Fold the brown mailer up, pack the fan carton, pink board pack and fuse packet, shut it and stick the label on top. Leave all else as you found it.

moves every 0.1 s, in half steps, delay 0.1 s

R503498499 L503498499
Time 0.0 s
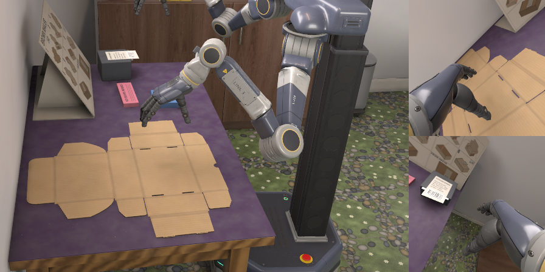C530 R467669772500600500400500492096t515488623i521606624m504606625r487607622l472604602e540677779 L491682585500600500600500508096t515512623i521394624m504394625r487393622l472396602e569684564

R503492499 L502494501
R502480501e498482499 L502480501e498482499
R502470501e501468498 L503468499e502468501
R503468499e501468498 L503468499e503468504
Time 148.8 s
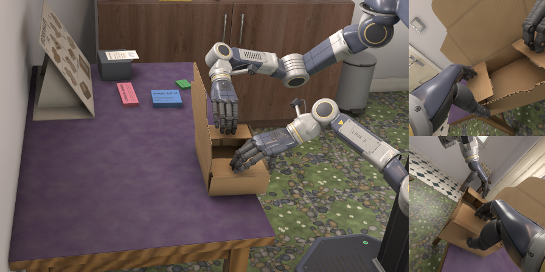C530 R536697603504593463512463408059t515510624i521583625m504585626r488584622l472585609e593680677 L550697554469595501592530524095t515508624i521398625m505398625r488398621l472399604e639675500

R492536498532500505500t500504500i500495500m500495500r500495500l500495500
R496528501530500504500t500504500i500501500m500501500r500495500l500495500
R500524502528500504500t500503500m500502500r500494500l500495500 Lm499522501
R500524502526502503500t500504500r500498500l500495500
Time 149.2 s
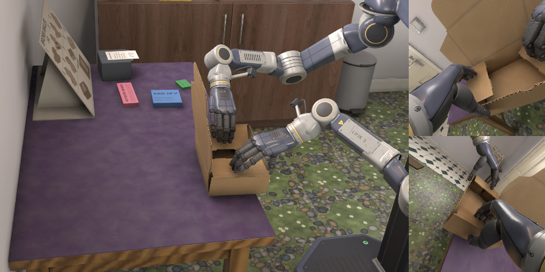C530 R535703603502599483513483402049t515516624i521579625m504581626r488578622l472578609e589677676 L550697555469595501592530524095t515508624i521398625m504398625r488398621l472399604e638675500

R500522502526500503500r500500499l500495500
R500520502526500503500t500503500l500495500
R499516504518500502500t500503500l500495500e488484498
R499508504508500502500t500503500r500500501l500495500
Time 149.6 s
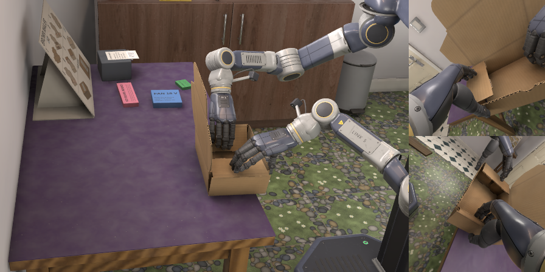C530 R535708605500600503513503401047t515520624i521581625m504583626r488578621l472572609e587674674 L550697554469595501592530524095t515508624i521398625m504398625r488398621l472399604e639675500

R499502506t500503500l501500500
R500498508498500500500t500503500l500501500
R498498508496500497500
R499498506494502499500t500503500r500499499
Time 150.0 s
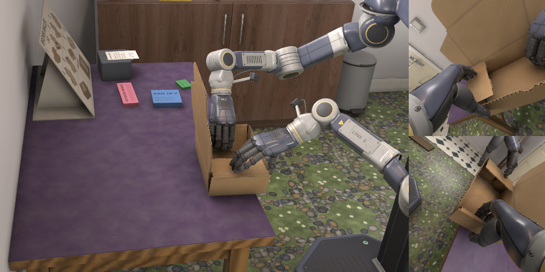C530 R535709606499600506513506401043t515524624i521581625m504583626r488579622l473571609e586673675 L550697554469595501592530524095t515508624i521398625m504398625r488398621l472399604e639675500

R499496504492502498500l500499500
R499494504492500498500t500502500l500499500
Rt500502500r500499500l500499500
Rt500502500r500499500l500499500
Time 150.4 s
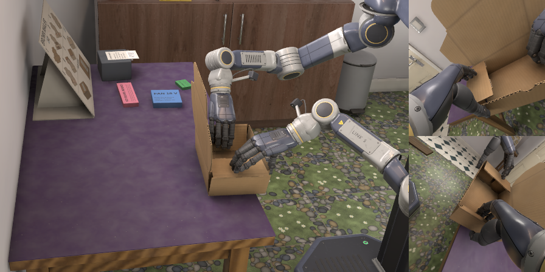C530 R535708607500600501513501401041t515527624i521581625m504583626r488579621l472573609e587674676 L550697554469595501592530524095t515508624i521398625m504398625r488398621l472399604e639675500

Rt500502500r500499500l500499500
Rt500502500r500499500
hold
Rt500502500r500499500l500499500
Rt500507498i500494500m500497499l500505500
Rt501518494i500488499m500493499r500497500
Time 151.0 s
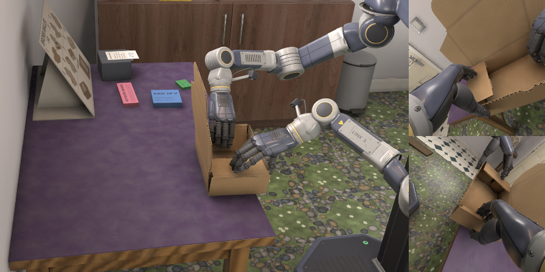C530 R535708607500600500513500401037t516530624i521581625m504583626r488579622l472573609e587674676 L550697554469595501592530524095t515508624i521398625m504398625r488398621l472399604e639675500

Rt503526489i499483497m500491498r500496499
R500498500t502521491r500496499l500499500
Rt502520491i499486497m500494499r500496500l500499500
Rt502519492i500486497
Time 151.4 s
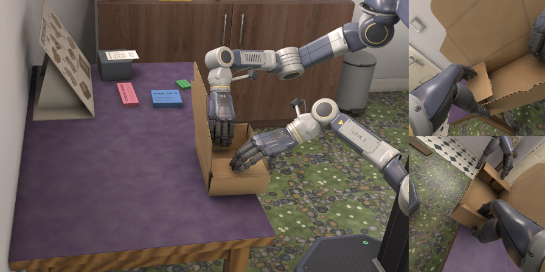C530 R534708608500600500513500401021t516539621i521575625m504576624r488576621l472578609e587674676 L550697554469595501592530524095t515508624i521398625m503398625r488398621l472399604e639675500

Rr500497500l500499500
Rt503521491i500486497m500495499r500496499 Lm500522502
Ri500486497m500494499
Rl500499500 Lm501521502
